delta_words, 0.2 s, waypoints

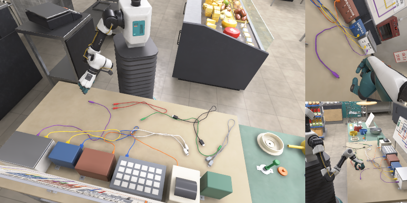R -377 799 761, -37 93 9, -24 0 -97, 6, tips 18 31 106, 18 62 108, 6 43 74, -10 40 66, -21 39 59. Base. Camera 910, 5 75 66, 100 -7 0

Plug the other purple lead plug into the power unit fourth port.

R left 3 down 1 near 2 tipaway 0 open 1t499499501i500500500m500500500r500500500l500500500 B500505496
